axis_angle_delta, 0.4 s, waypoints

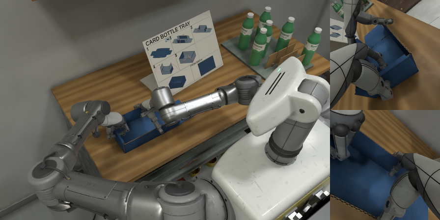R 617 -8 48, -14 0 -99, 99 -3 -14, 104, tips 6 -33 122, 30 153 106, 8 110 135, -17 154 108. L 637 141 43, 2 1 -100, 3 100 1, 1, tips 17 -36 122, 25 -57 119, 7 -50 65, -11 -46 60. Base. Camera -124 428 1115, 54 -38 -75, -56 -83 1

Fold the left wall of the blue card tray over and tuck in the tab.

right position: -0.1 -0.1 -1.1; rotation: 0.07 1.00 0.04 1.1; thumb: 0.0 0.2 0.1; index: -0.1 -0.7 0.7; middle: 0.0 0.6 -0.2; ring: -0.1 -0.6 0.6
left position: -0.1 0.6 -2.2; rotation: -0.61 0.79 0.09 1.7; gripper: 0.0; thumb: 0.3 -2.5 -1.0; index: -0.2 1.0 -0.6; middle: 0.0 0.1 0.3; ring: 0.0 0.0 0.1
base: 0.0 0.0 0.0
